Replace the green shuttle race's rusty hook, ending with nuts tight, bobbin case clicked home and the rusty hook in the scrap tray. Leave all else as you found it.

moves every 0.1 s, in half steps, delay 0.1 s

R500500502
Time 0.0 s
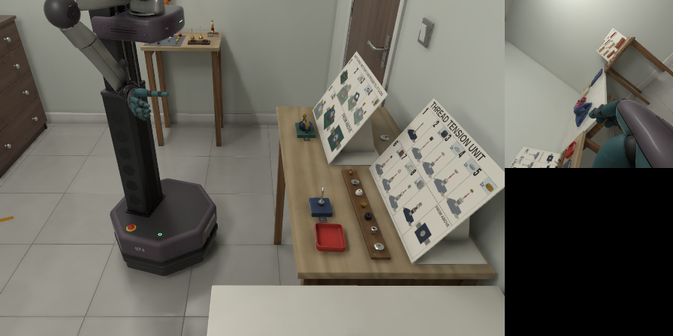C535 R421641544594496467467498406096t515488623i521606624m504606625r487607622l472604602e359572550

E508499
E529495
E560490
E593485
E621481
E641478
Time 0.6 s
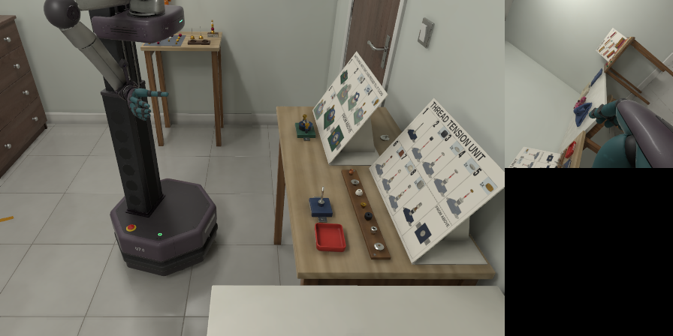C535 R421641544594496467467498406096t515488623i521606624m504606625r487607622l472604602e359572550

E650477
R502498501 E648477
E634479
E611482
E579487
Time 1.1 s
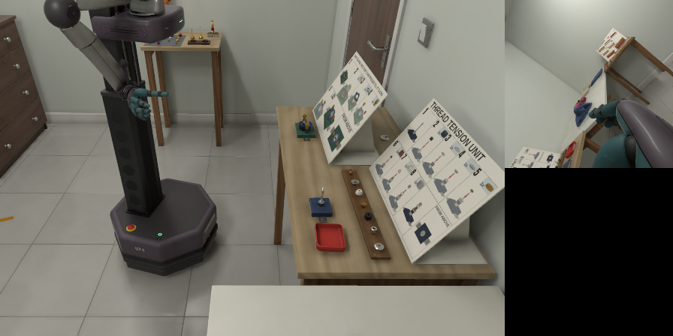C535 R421641544594496467467498406096t515488623i521606624m504606625r487607622l472604602e359572550

E545493
hold
hold
hold
hold
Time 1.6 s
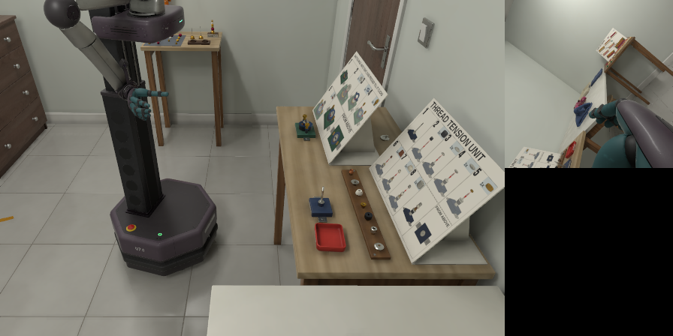C535 R421641544594496467467498406096t515488623i521606624m504606625r487607622l472604602e359572550

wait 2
E497500
E483501
E458504
E428507
E398510
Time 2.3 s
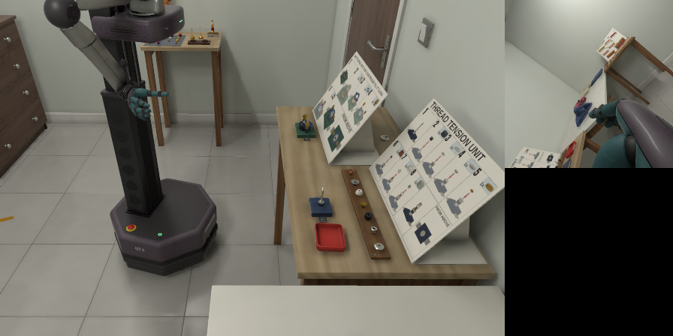C535 R421641544594496467467498406096t515488623i521606624m504606625r487607622l472604602e359572550

E372512
E353514
E341515
E337516
E342515
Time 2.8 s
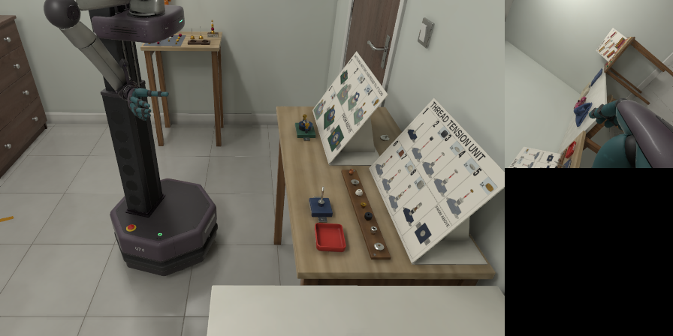C535 R421641544594496467467498406096t515488623i521606624m504606625r487607622l472604602e359572550

E354514
E374512
E400510
E431507
hold
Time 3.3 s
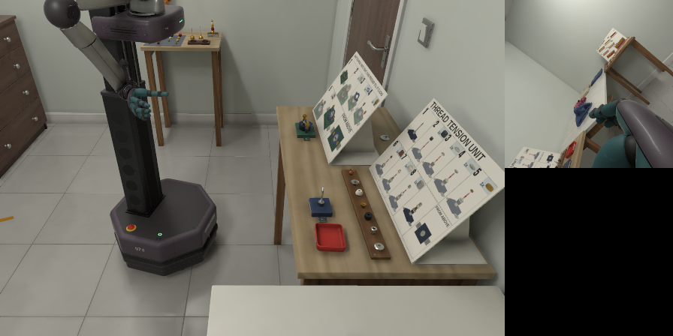C535 R421641544594496467467498406096t515488623i521606624m504606625r487607622l472604602e359572550

R501500502
hold
hold
hold
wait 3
B501504497
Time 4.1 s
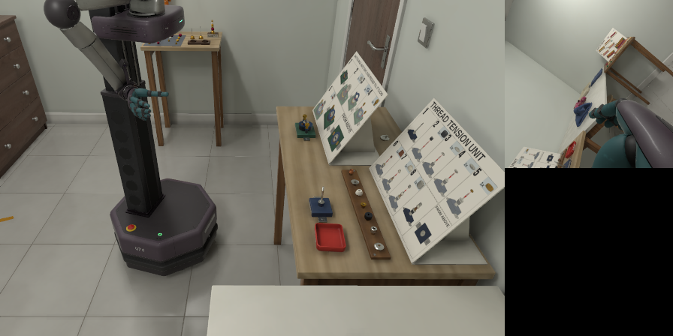C535 R421641544594496467467498406096t515488623i521606624m504606625r487607622l472604602e359572550

B502510493
B504515489
B506520485
B507526480
B508531476
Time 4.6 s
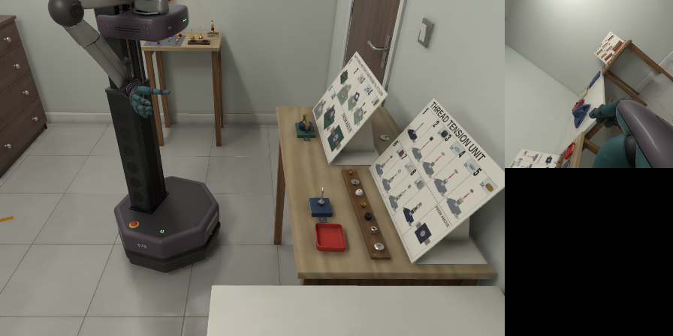C535 R421641551593496463463498407096t515488623i521606624m504606625r487607622l472604602e360572559

B509536473
B511540470
B513544467
B514549463
B515553460
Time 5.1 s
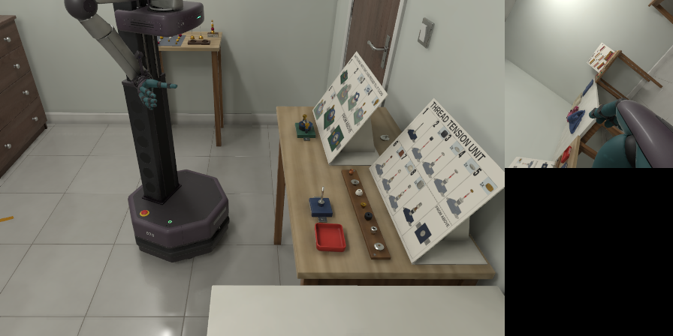C535 R425641567588496452452498412096t515488623i521606624m504606625r487607622l472604602e365572583

B516556458
B517559456
B518562453
B519564451
B519566449
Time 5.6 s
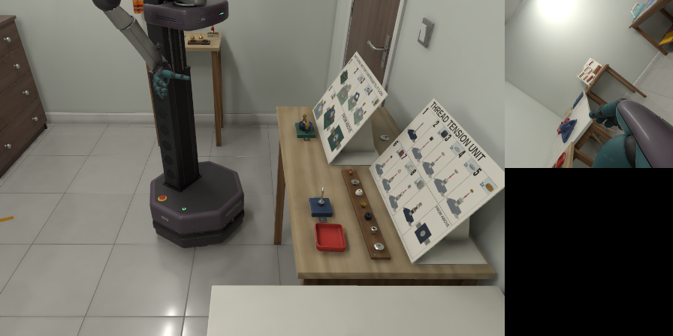C535 R433641589578496438437498422096t515488623i521606624m504606625r487607622l472604602e377572615

B520568448
B521569447
B521570447
B521571446
B521571446
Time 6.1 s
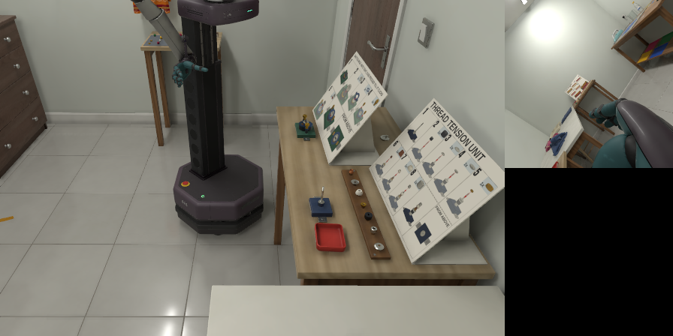C535 R447641613564496423423498436096t515488623i521606624m504606625r487607622l472604602e397572650

B521570447
B520569448
B520568448
B520566449
B519564451
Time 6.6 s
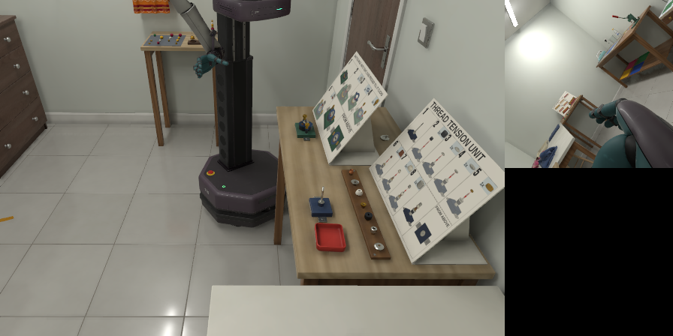C535 R463641632549496413413498451096t515488623i521606624m504606625r487607622l472604602e418572674

B518562453
B517559455
B516556458
B515552461
B514548463
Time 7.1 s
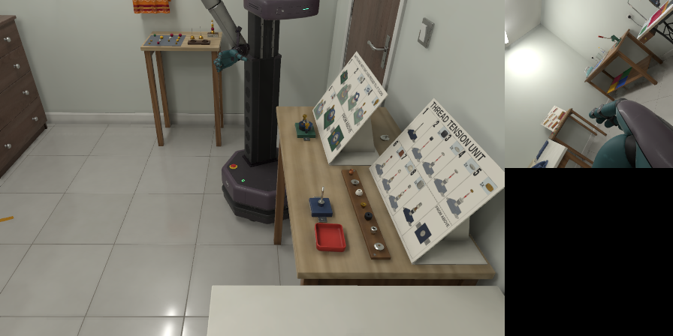C535 R484641647532496405405498468096t515488623i521606624m504606625r487607622l472604602e450572700

B512544466
B511540470
B509536473
B508531477
B507525481
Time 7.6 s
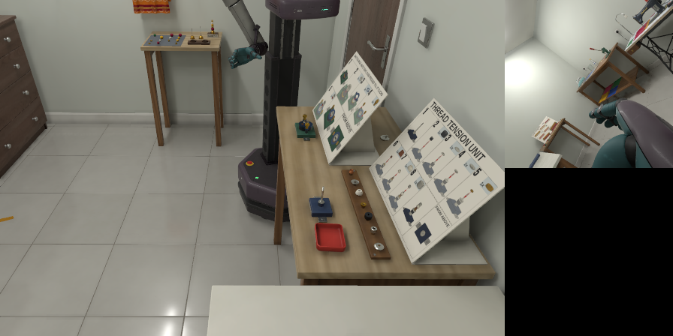C535 R497641655521496402402498479096t515488623i521606624m504606625r487607622l472604602e469572711

B505520485
B504515489
B502509493
B501504497
hold
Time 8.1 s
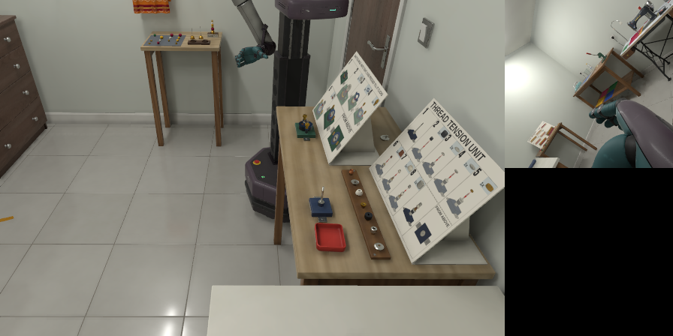C535 R502641657517496402402498483096t515488623i521606624m504606625r487607622l472604602e476572714

hold
hold
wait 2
Ri499500500m500495500r500499500
Ri497500500m500471496r500482501l500495503
Ri495500500m501446477r501452490l503467506
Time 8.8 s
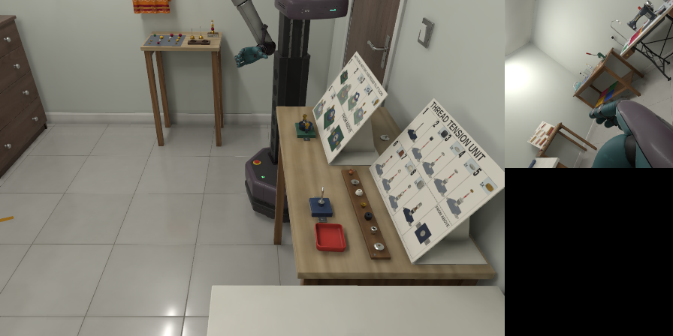C535 R501641657518496402402498482096t515488623i520606624m504598625r487603622l472604603e476572714

Ri495500500m502446460r502437461l507440489
Rm502467455r502454449l507441461
Rm501488470r502480458l502468454
Rm500499488r501497482l501493468
Rm500499496l501501491
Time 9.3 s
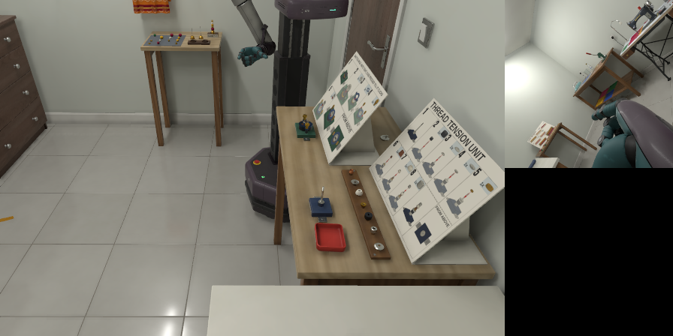C535 R501641657518496402402498483072t515488623i515605624m506544576r490540571l478539564e476572714

Rr500500495l501501496
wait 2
Rl500500499
hold
R502500496502498502500
R503502488506496504500
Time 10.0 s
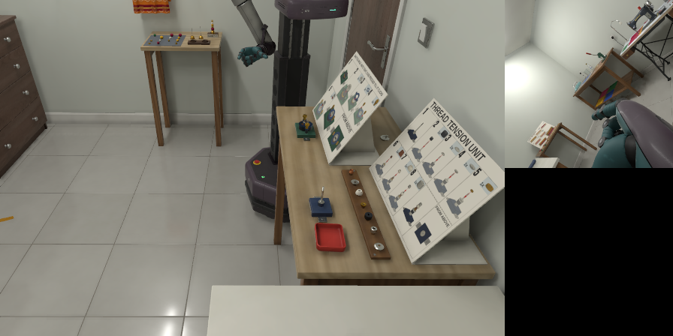C535 R501641657518496402402498482072t515488623i515605624m506543575r490540566l479539560e476572713

R503506480512492509500
R504508472515490511500e500478458
R504510464519486515500e503472442
R505510456523484519500e506464428
R505512448527480526500e509456416
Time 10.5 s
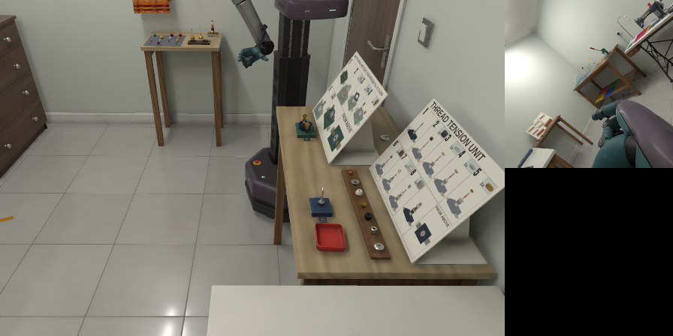C535 R502643652524506403403494476072t515488623i515605624m506543575r490540566l479539560e476567705

R507514440530478530500e517452407
R510512432532476534500e524442399
R514510425534474536500e534436392
R517506419534472540500e545430386
R521502411534470544500e559426379
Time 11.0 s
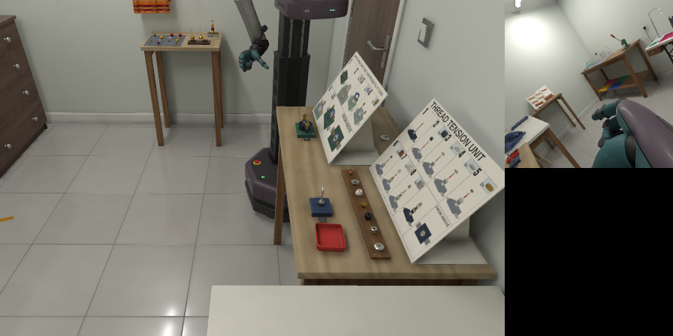C535 R504647639535533412412481457072t515488623i515605624m506543575r490540566l479539560e481556684

R525498405531468548500e571424380
R532492400529468550500e585420381
R538484396527468552500e599418385
R546476392525468554500e612414392
R556468391523468555500e626414403
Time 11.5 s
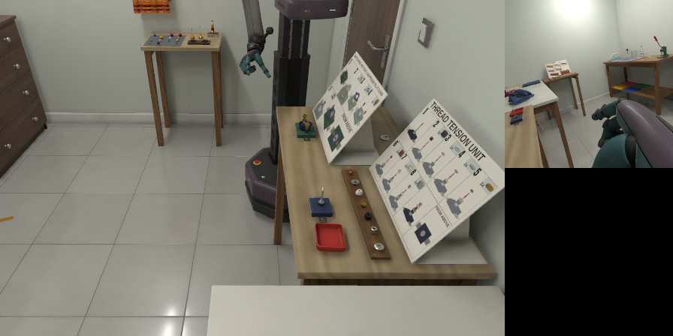C535 R509647620537562431433466434072t515488623i515605624m506543575r490540566l479539560e498540660

R566462390519468555500e635414416
R578454392515468555500e640416430
R588446395511470553500e645418444
R598440399509472549500e649418460
R608434406505472546500e648422476
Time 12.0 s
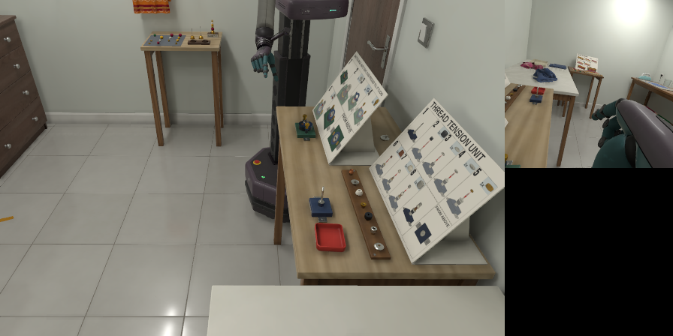C535 R521641600525580446463456418072t515488623i515605624m506543575r490540566l479539560e520526648

R615430416504472542500e645426492
R622428427502474540500e638430506
R626428437500476536500e629434517
R627428449498476532500e619440529
R626430461498478528500e606444536
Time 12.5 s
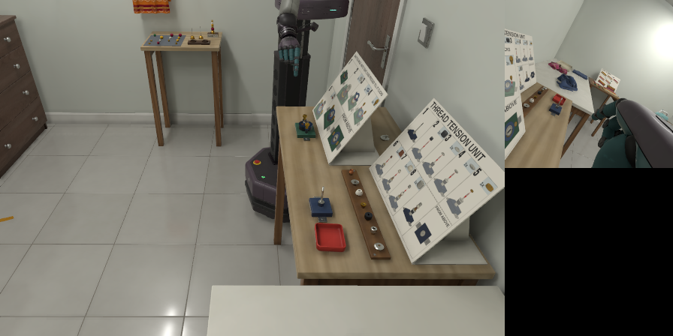C535 R546627582508587452495452412072t515488623i515605624m506543575r490540566l479539560e554509647

R622432471497480524500e596450542
R617436479497480520500e584454543
R609442486497482516500e572462544
R599448494497484514500e560466544
R588456499497486512500e550472539
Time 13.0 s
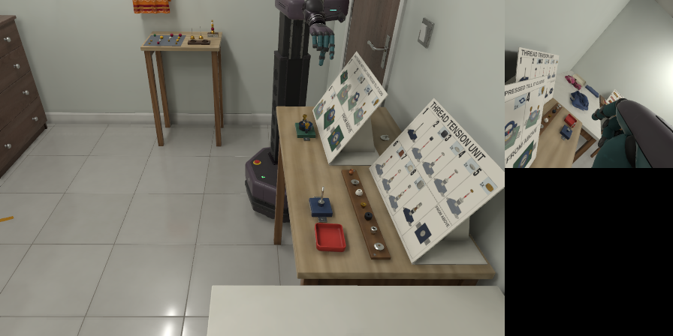C535 R570614576501587451515451414072t515488623i515605624m506543575r490540566l479539560e571499655

R574462504499488510500e540476534
R562468506500490506500e530480530
R546476505500492504500
R532482504
hold
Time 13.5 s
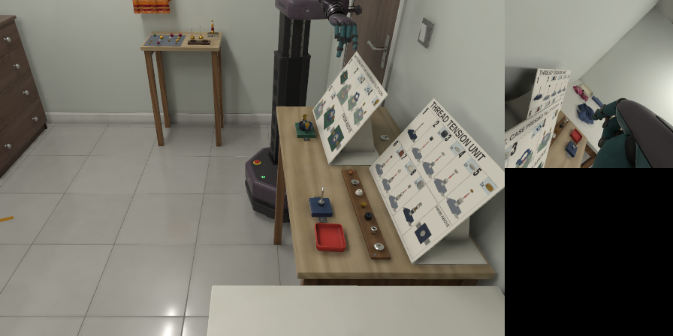C535 R583607576500587450525452416072t515488623i515605624m506543575r490540566l479539560e577495661

hold
hold
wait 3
R498496504
R496496504
hold
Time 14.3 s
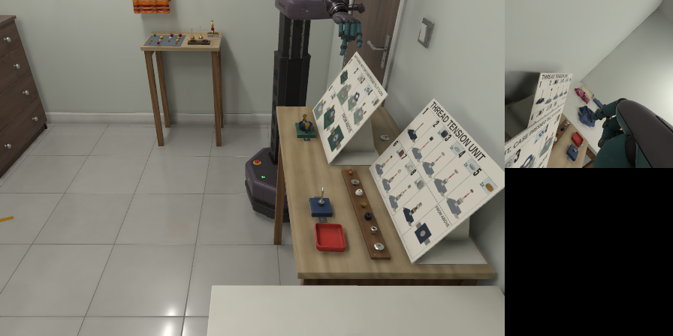C535 R585606576500587450525452416072t515488623i515605624m506543575r490540566l479539560e577495662

hold
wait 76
R506500504502500500500t500509502i500485502
R516500509506500500500t500512501i500483498
R531500516510502501500t500511501i500485496
R547500521516502501500t500510498i500488485
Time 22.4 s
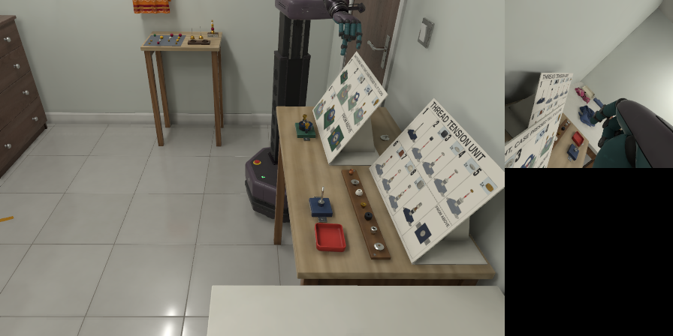C535 R586606577500588452525453415054t515497625i515590624m506543575r490540566l479539560e578494663

R568502530524504499500t500510493i501488485
R586502535530504500500t500512486i501489488
R606502544538506498500t500511484i501490495
R619504551542506498500t501511488i501491499
R629506554546506499500t501512494i501488500
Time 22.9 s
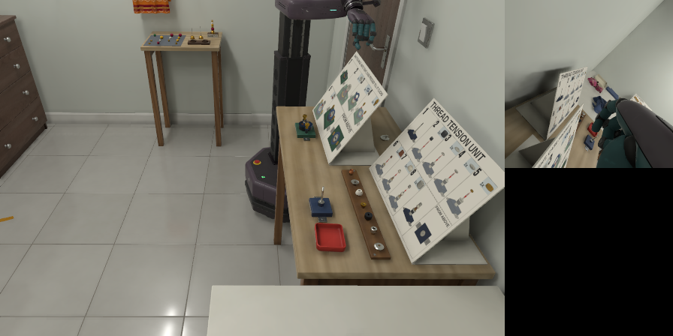C535 R599607582499594467523468408031t516513612i516574608m506543575r490540566l479539560e585492669

R629512556546506499500t501510498i500495500
R615536549540506498500t501510499i501495500
R594564539532506498500t501507500i500497500
R559588525t501505500
R527598512510502499500t500497500i501497499m500500499l500500499
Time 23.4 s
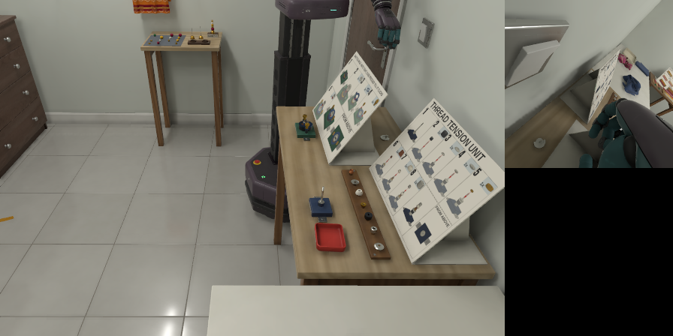C535 R626615594499600497518497402010t517529607i518563608m506543574r490540566l479539560e609498678

R508590504t500504497i502491496m500500498r500501498l500500498
R500574504t500502500i500499500m500501500r500501500l501500500
R498552504l500500501
R498534504t500502500i499500500m500500501l500500501
R498518502t500500501i499502500
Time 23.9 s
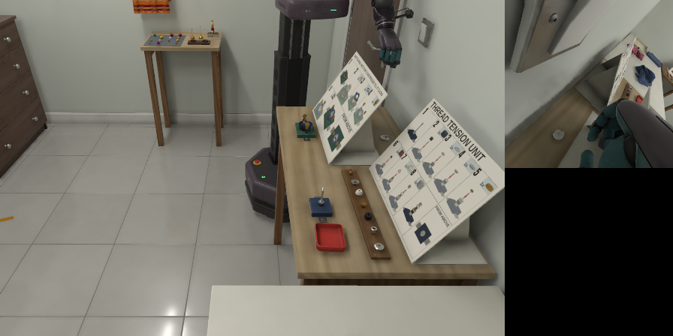C535 R628631595499600500517500401006t518532606i518561608m506544574r490541566l479539560e611506669

hold
hold
Ri500501501
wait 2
R498508500
R498518498
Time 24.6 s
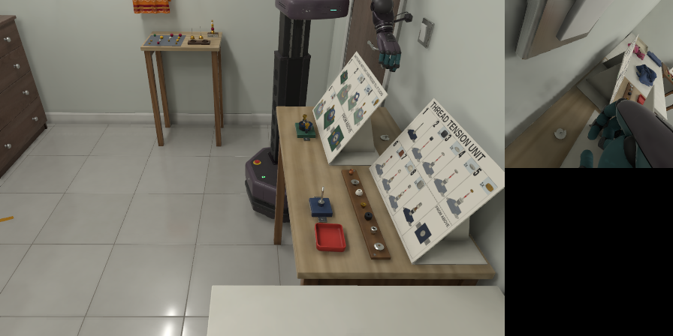C535 R628633595500600500517500401006t517532607i518562608m506543574r490541566l478539560e611507668

R498536496
R498554496500502500500
R498572494
R500584492500504500500
R501594488
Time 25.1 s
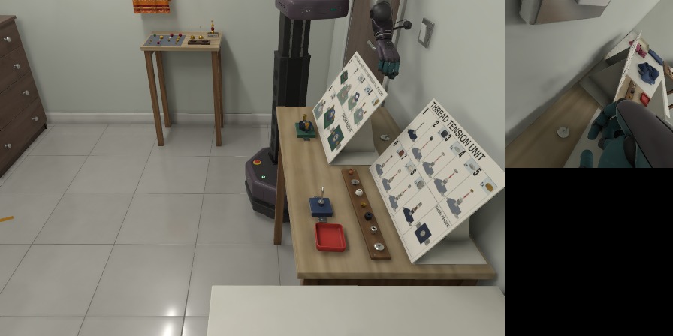C535 R628642593499600500516500401006t517532607i518562608m506543574r490541566l478539560e613515661

R501596486500504498500
R499596478
R498592468
R499582454498502500500
R499570446
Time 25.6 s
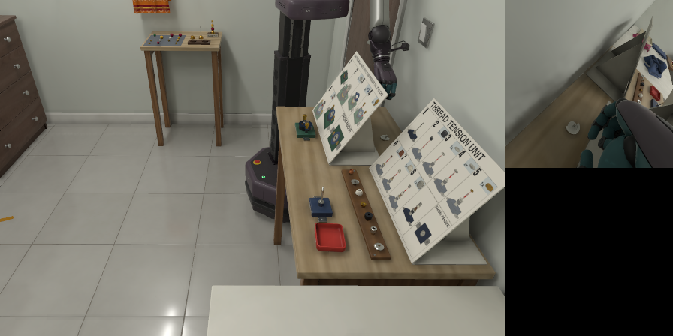C535 R629662589500600501514501401006t517532607i518562608m506543574r490541566l478539560e615532651

R499558444
R497550444
R497546444
R497544444
R499546450
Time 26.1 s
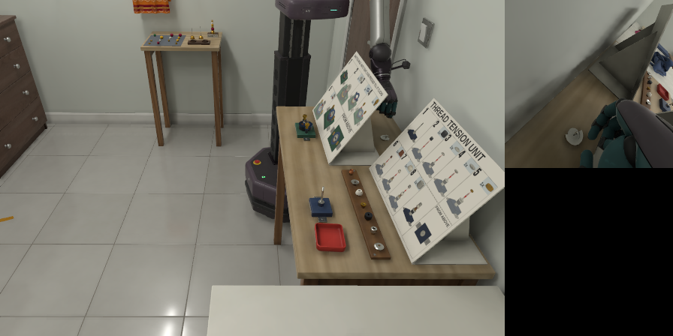C535 R629674577499600500514500401006t517532607i518562608m506543574r490541566l478539560e615546646

R498548458
R498542472
R497532484
R498520492
hold
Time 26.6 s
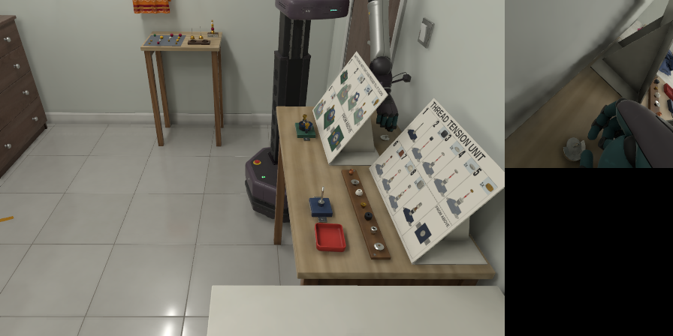C535 R629682570499600500514500401006t517532607i518562608m506543574r490541566l478539560e615556643

hold
hold
hold
R500506498
R500514496500500498500
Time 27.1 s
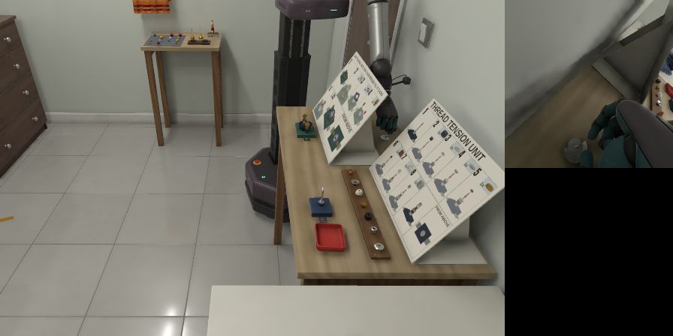C535 R629684569500600500514500401006t517532607i518562608m506543574r490541566l478539560e615557643

R502522494
R500524494
R500524496
R498520498
R498516500
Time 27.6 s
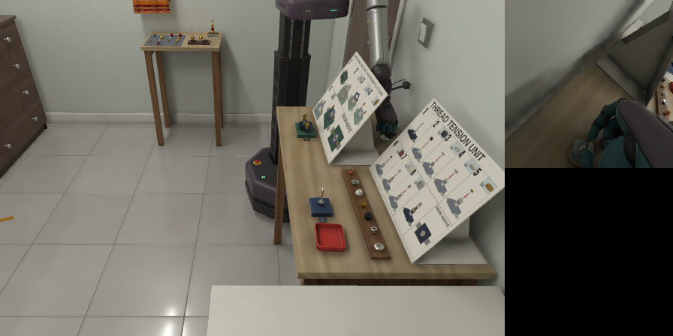C535 R630688568500600500514500401006t517532607i518562608m506543574r490541566l478539560e614563643

R498512502
R498510502
R498506502
R498504502
hold
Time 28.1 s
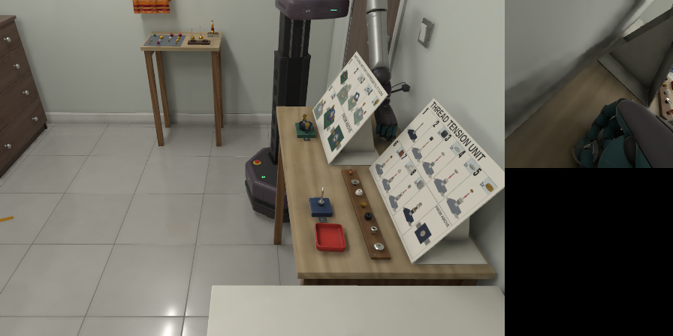C535 R630690568500600500514500401006t517532606i518562608m506543574r490541566l478539560e614565643

Rt500500499
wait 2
Rt500500501
hold
R498498502t500499502
R498496502
R500494502t500504501i500495500
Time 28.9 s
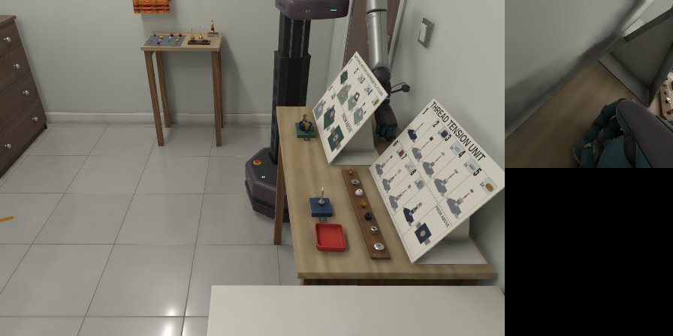C535 R630691568500600500514500401005t517532606i518562608m506543574r490541566l478539560e614565643

hold
Rt500504500i500495500
Rt500502500i501495500
Ri501495500
Rt500497500i501495500
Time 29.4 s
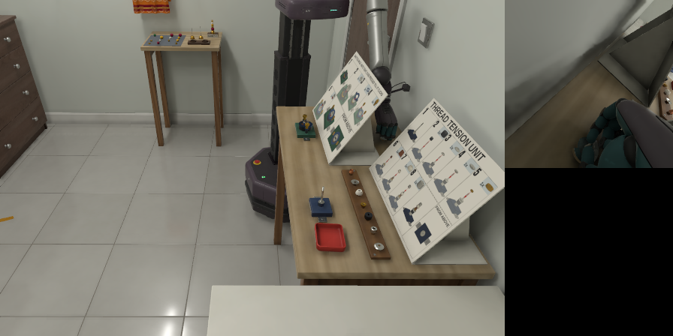C535 R630690568500600500514500401000t517537607i519555609m506543574r490541566l478539560e615565643

Rt500499499i500498499
Rt500502498i500498498m500500498r500500498l501500498
Rt500502498m500500497r500500497
Rt500503499i500498499m500500497l501500497
Rm500500497r500500497
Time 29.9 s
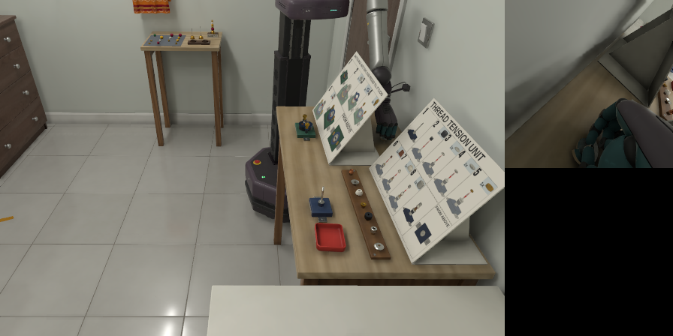C535 R630690568500600500514500401000t517536606i519553607m506543571r490541563l479539558e615565643

Rl500500498
Rm500501498r500501498
Ri500498499l500501499
hold
R496492500
R496486502
